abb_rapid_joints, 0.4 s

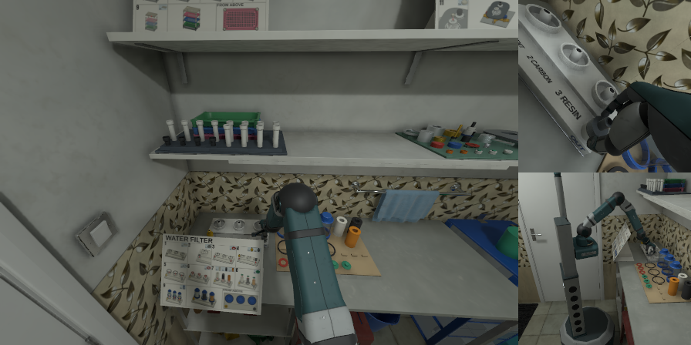R joints 7 45 106 -8 0, 642 -52 67, 0 0 -100, 99 -12 0, 25, tips 15 19 125, 15 74 125, 7 45 71. Torso joints 731. Base. Camera 27 149 847, 83 -23 -50, -27 -96 0
MoveAbsJ [6.6,45.0,106.0,-7.8,0.1], vmax, fine, tool0;
g_MoveTo 24.8;
Set_thumb [15.0,19.4,124.5];
Set_index [14.9,73.6,125.4];
Set_middle [6.6,44.9,71.4];
Set_torso [730.8];
Set_base [0.0,0.0,0.0];

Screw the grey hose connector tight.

MoveAbsJ [6.0,44.9,106.2,-8.4,-10.1], vmax, fine, tool0;
g_MoveTo 24.2;
Set_thumb [15.1,19.6,124.8];
Set_index [14.8,72.9,125.4];
Set_middle [6.6,43.8,73.6];
Set_base [0.2,0.0,0.0];
